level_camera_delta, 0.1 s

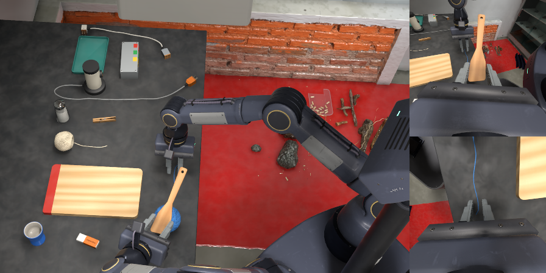R -39 1486 861, -2 97 -24, -100 0 8, 20. L -64 1319 609, 35 47 81, 92 -1 -40, 39. Camera 2309, 3 83 55, 100 -3 0

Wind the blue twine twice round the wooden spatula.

R500509500500500500497 L500500500500500500490
